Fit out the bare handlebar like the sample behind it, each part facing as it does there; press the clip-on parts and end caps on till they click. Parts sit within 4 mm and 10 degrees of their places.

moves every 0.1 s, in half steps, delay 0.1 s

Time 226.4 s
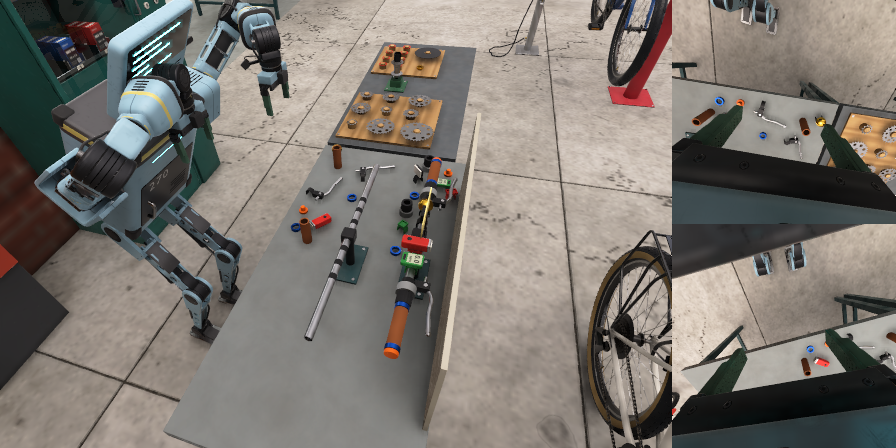C546 R391664487499600501537500593110e372622413 L442669553500600500537500593110e406617621

hold
B504502495
B516505484
B530510469
B543514456
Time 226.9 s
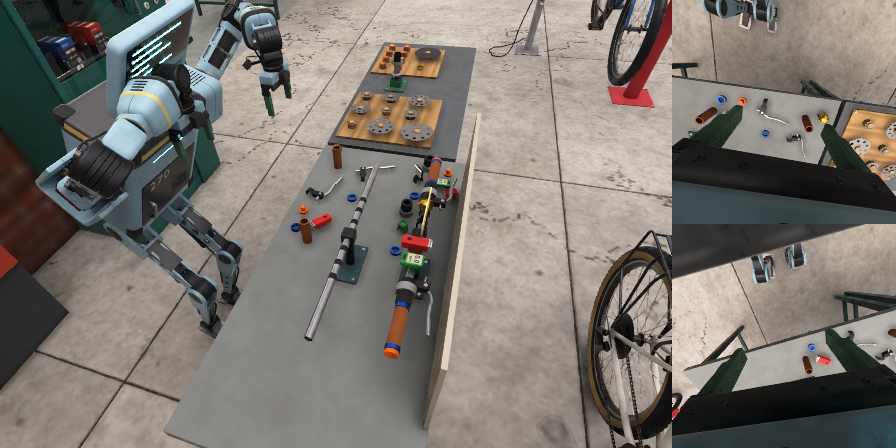C546 R393663485500600501540500592110e372622412 L446669549500600500540500592110e411617619

B552516447
B555516444
B552516447
B545514455
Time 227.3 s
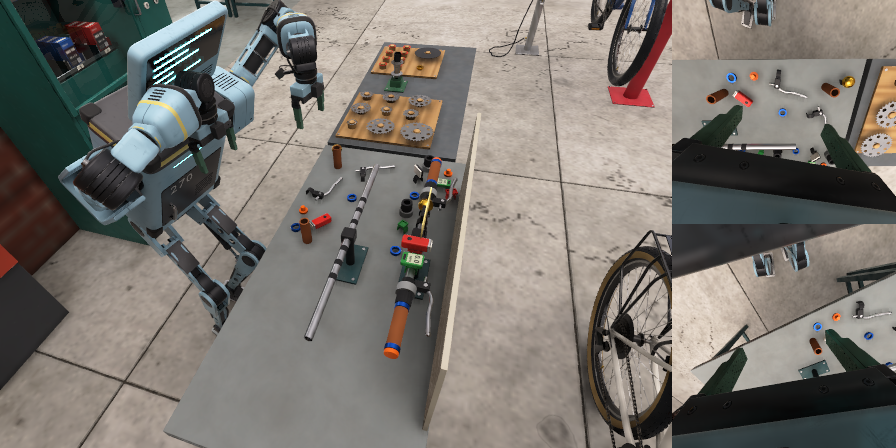C546 R412664471499600501554500584110e377622404 L474670527500600501554500584110e446617603

B533510466
B517505481
hold
hold
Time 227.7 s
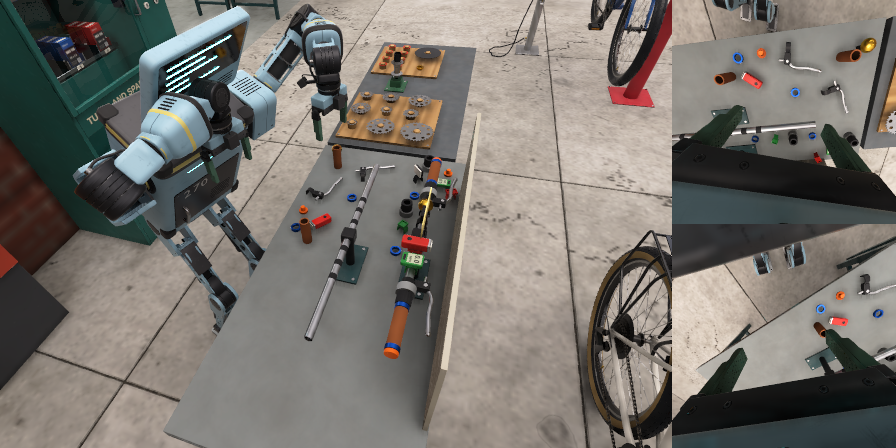C546 R421664462499600501561500579110e381622397 L487670512499600501561500579110e470617588

hold
hold
hold
hold
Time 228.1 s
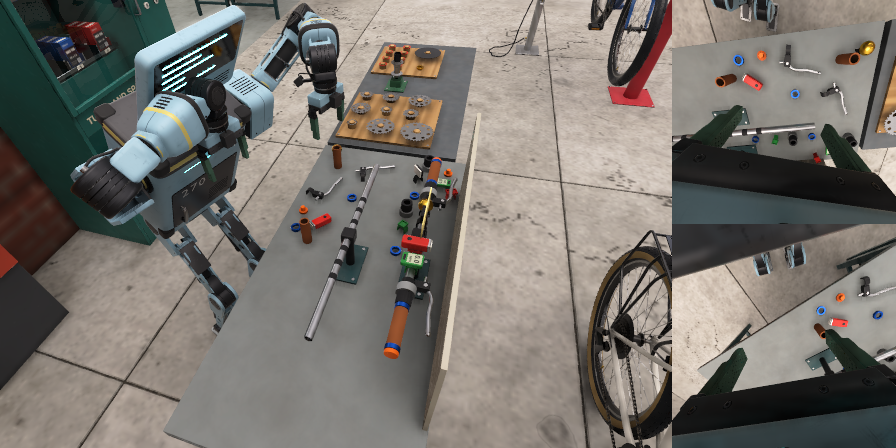C546 R419664463500600501560500580110e380622398 L486669513500600500561500579110e469617588

hold
hold
hold
hold
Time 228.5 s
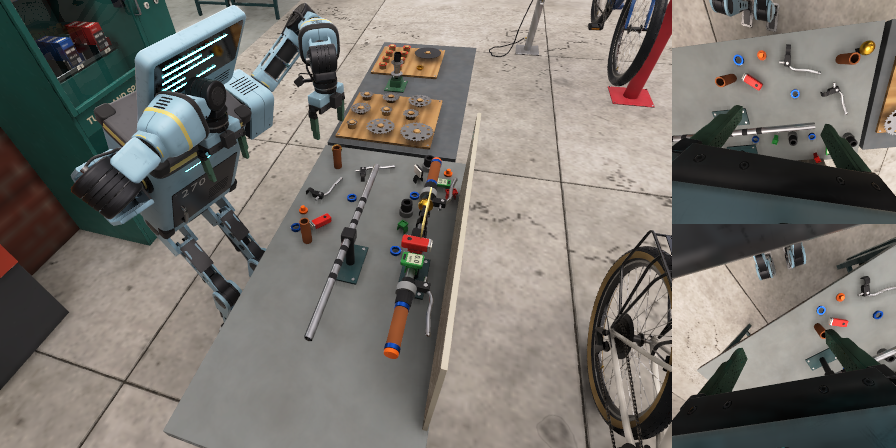C546 R419663463500600501560500580110e380622397 L485669513500600500561500579110e469617588

B503501504
B511506516
B522513533
B533519549
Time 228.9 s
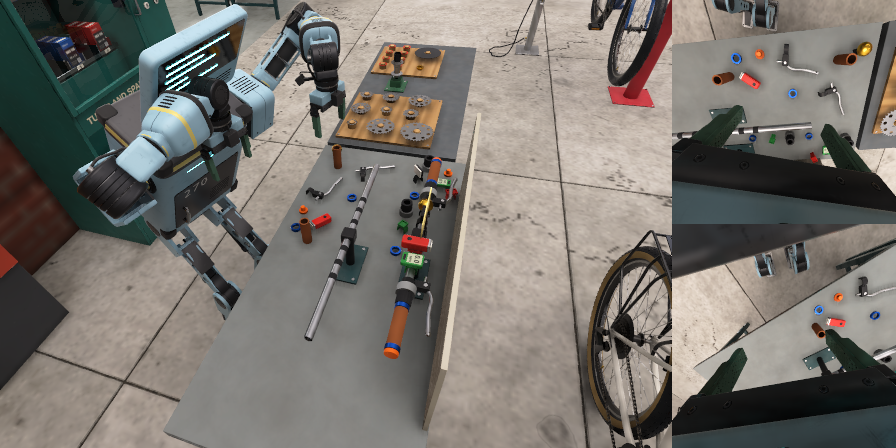C546 R423663464500600501558499581110e384622397 L488669516500600501558499581110e470617590

B541524560
B545527565
B544527566
B540524561
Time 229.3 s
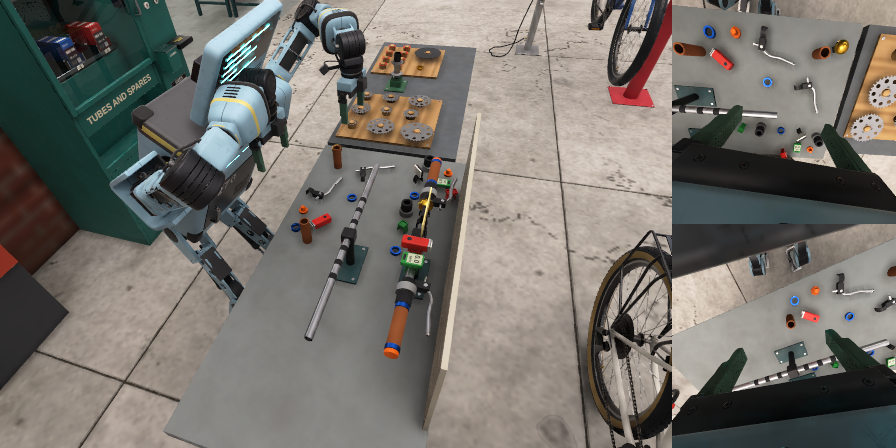C546 R452664474499600501542500591110e422622401 L507669537500600500543500590110e474617605

B533520550
B524514536
B512507519
hold
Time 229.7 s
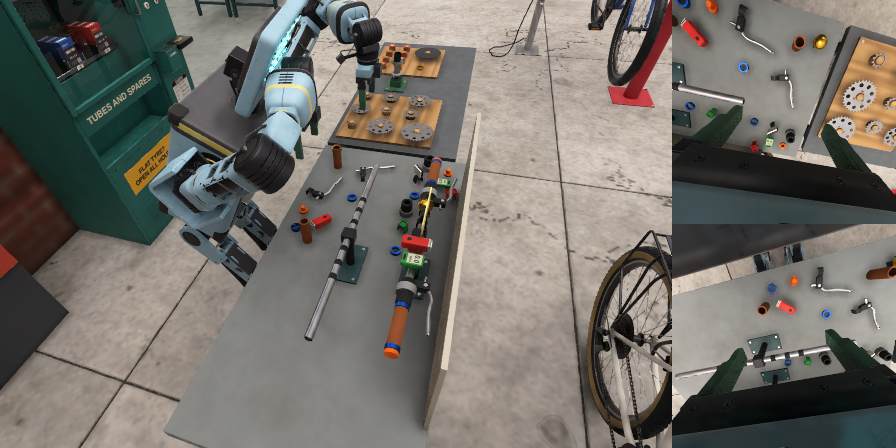C546 R472664486499600500530500596110e456622410 L518670556499600500530500595110e476617620

hold
hold
hold
hold
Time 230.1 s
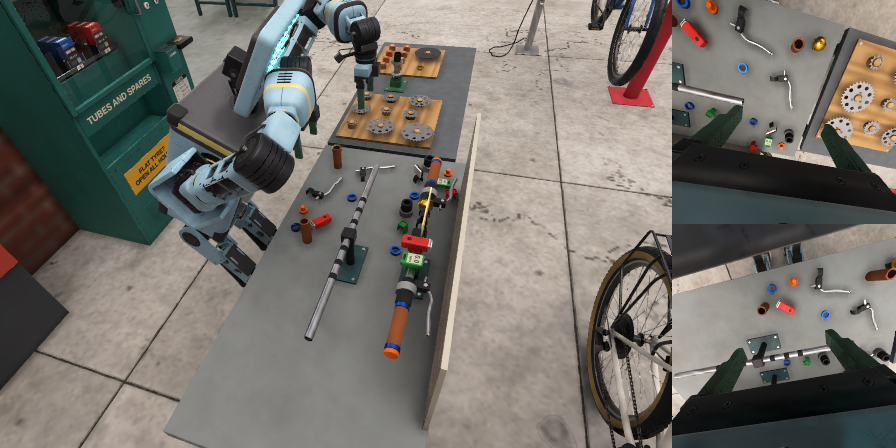C546 R471663486499600501529500596110e457622411 L516669555500600500530500595110e476617621

hold
hold
hold
hold
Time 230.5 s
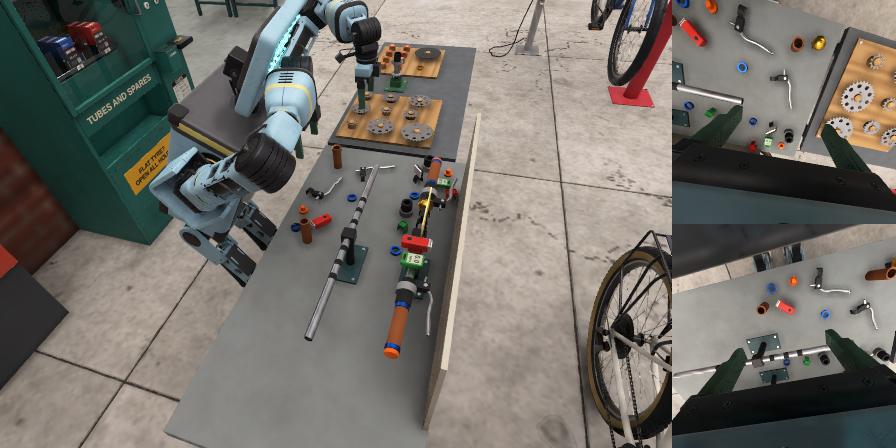C546 R471663486499600501529500596110e457622411 L517669556500600500530500595110e476617621

hold
L501500506500496500500
L500504523500486500500
L500508552501468498500
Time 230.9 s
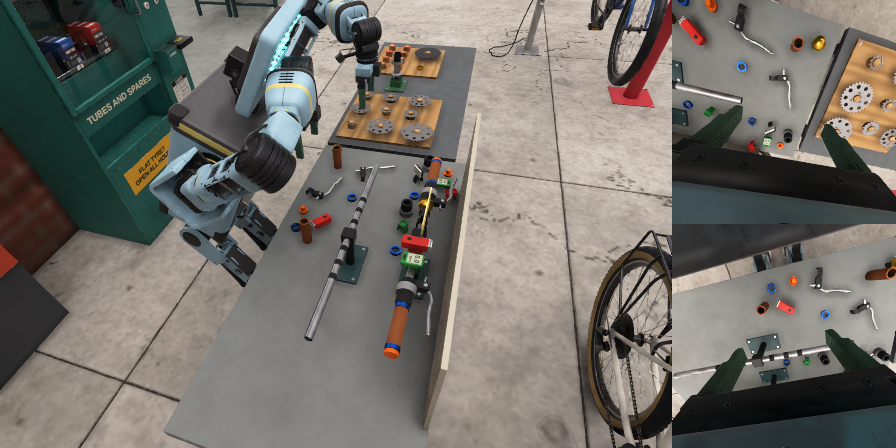C546 R471664486499600501529500596110e457622411 L517669557500600500527500596110e476617621

L498516574501452498500
L496524582498446499500
L493528571500450500500
L493526550500460500500
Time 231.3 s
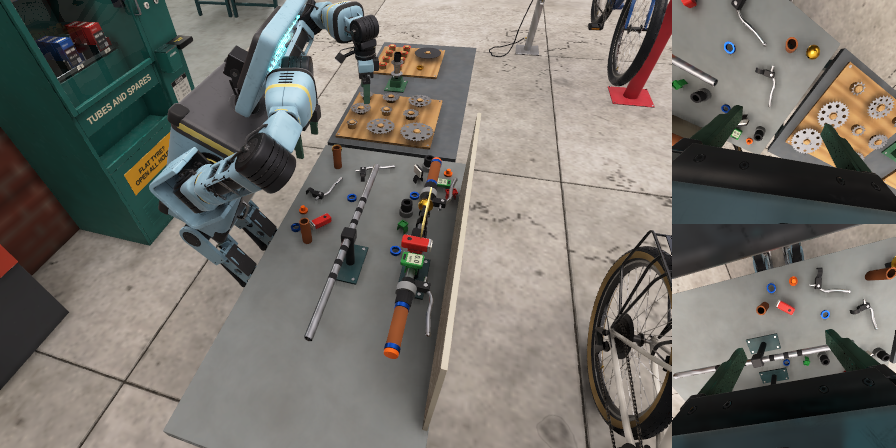C546 R471664486499600501529500596110e457622411 L516674572500600500493500600110e470626631

L496516526500476500500
hold
L499500502
hold
